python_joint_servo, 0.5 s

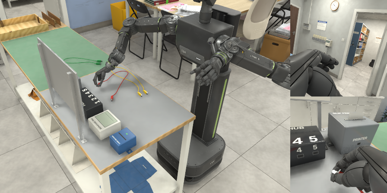R joints 66 66 -87 108 28 -52 121, 574 -301 48, 37 39 -85, 71 -70 -2, 6, tips 15 41 104, 18 57 106, 3 61 105, -8 32 49, -18 31 46. L joints -13 86 40 138 39 -67 120, 487 339 398, 81 -35 -46, -52 -79 -32, 81, tips 13 10 103, 18 -89 104, 3 -89 105, -11 -90 102, -24 -88 86. Torso joints 676. Base. Camera 1154 871 912, -50 -63 -60, -79 62 1
right.servo_j([1.159, 1.155, -1.527, 1.877, 0.491, -0.911, 2.119])
right.gripper.move(0.006)
right.move_thumb(0.015, 0.041, 0.104)
right.move_index(0.018, 0.057, 0.106)
right.move_middle(0.003, 0.061, 0.105)
right.move_ring(-0.008, 0.032, 0.049)
right.move_little(-0.018, 0.031, 0.046)
left.servo_j([-0.233, 1.507, 0.699, 2.407, 0.683, -1.173, 2.099])
left.gripper.move(0.081)
left.move_thumb(0.013, 0.010, 0.103)
left.move_index(0.018, -0.089, 0.104)
left.move_middle(0.003, -0.089, 0.105)
left.move_ring(-0.011, -0.090, 0.102)
left.move_little(-0.024, -0.088, 0.086)
torso.move(0.676)
base.move(0.000, 0.000, 0.000)

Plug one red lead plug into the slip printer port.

right.servo_j([1.113, 1.177, -1.616, 1.971, 0.036, -0.975, 2.119])
right.gripper.move(0.000)
right.move_thumb(0.016, 0.047, 0.102)
right.move_index(0.018, 0.052, 0.105)
right.move_middle(0.003, 0.058, 0.104)
right.move_ring(-0.008, 0.032, 0.050)
right.move_little(-0.018, 0.032, 0.046)
left.servo_j([-0.233, 1.509, 0.700, 2.406, 0.684, -1.173, 2.099])
